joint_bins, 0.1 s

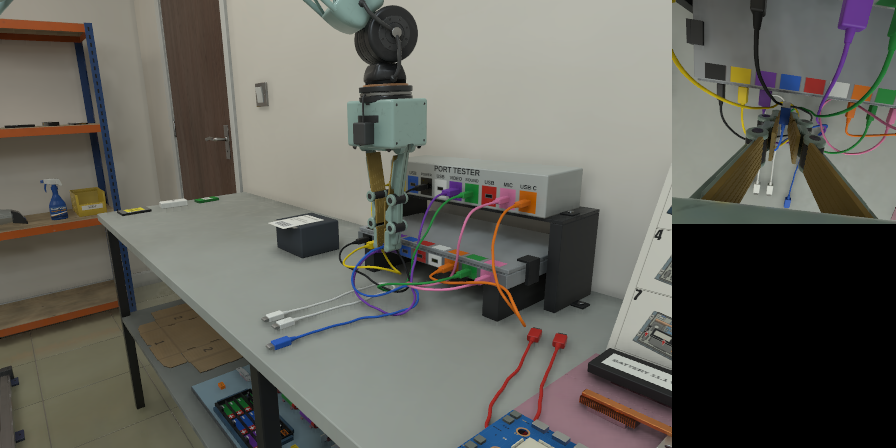R joints 22 40 90 0 50 -22, 811 -315 110, 0 0 -100, 0 -100 0, 15. Torso joints 22. Camera 268 -917 343, 56 79 -25, 81 -59 -4

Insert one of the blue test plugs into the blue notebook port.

128 129 127 128 128 128 0 128
